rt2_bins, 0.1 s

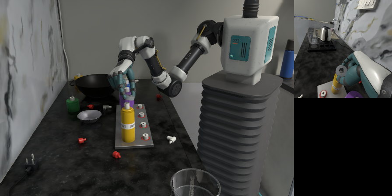R 607 -189 192, 17 46 -87, 97 10 24, 23, tips 15 20 124, 15 71 125, 7 45 64, -10 42 58, -22 41 52. Base. Camera 1182 375 503, -71 -59 -37, -64 77 0

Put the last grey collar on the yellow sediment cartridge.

0 128 128 126 128 129 129 235 128 128 128 128 128 128 128 128 128 128 128 128 128 128 128 128 128 128
